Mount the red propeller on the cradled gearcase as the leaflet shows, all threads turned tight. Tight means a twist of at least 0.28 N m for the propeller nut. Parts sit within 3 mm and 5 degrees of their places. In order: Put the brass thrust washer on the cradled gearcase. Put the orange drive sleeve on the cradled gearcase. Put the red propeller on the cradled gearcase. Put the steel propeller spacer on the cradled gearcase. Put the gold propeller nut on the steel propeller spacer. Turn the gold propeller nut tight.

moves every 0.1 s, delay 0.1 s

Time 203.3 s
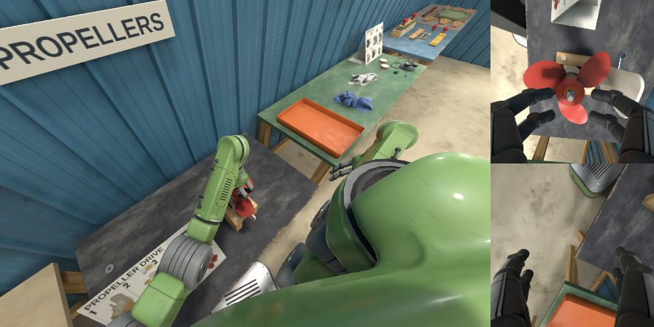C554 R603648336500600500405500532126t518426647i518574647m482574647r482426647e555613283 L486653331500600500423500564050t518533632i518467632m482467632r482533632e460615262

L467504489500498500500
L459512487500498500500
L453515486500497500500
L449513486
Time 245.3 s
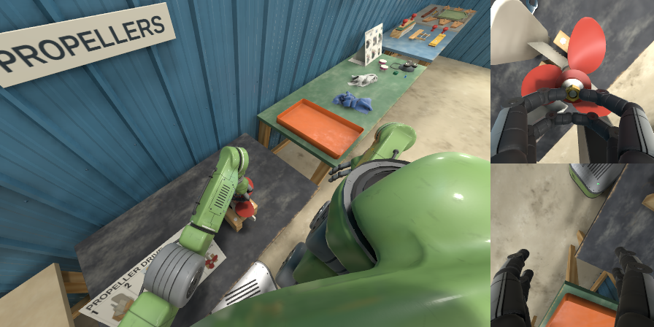C554 R603649336500600500405500532126t518426647i518574647m482574647r482426647e555615283 L487664327500600500598500480015t519516631i518485631m482493627r482507627e459608255

L500499498500498500500t500501500i500499500m500499500r500501500
L501500498500492500500t500502500i500498500m500498500r500502500
L504500499501472500500t500502500i500498500m500497500r500503500e502502501
L507499500501453500500t500506500i500495499m500492501r500508501e503505503
L508499501500443500500t500504500i500497499m500491502r500509502e505506505
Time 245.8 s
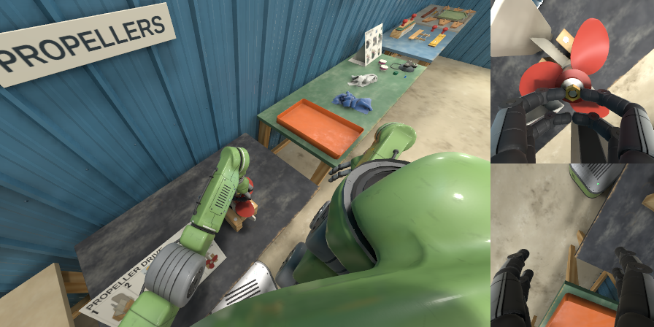C554 R603649337500600500405500532126t518426647i518574647m482574647r482426647e555615283 L489664327500600500600500507020t519518631i518482631m482491628r482509628e459609256

L508499502500441500500t500501500m500492502r500508502
L507499504500440500500t500498500m500495502r500505502
L505499506500440500500r500503501
L503500507500439500500m500498501r500502501
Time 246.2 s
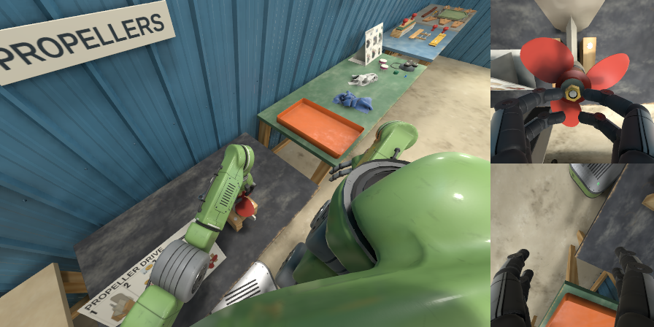C554 R603648337500600500405500532126t518426647i518574647m482574647r482426647e555613283 L492662329500600500561500579025t519520631i518480631m482482630r482518630e461611259

L502499507501439500500
L500499507501440500500
L498499507500441500500
L496499507500440500500
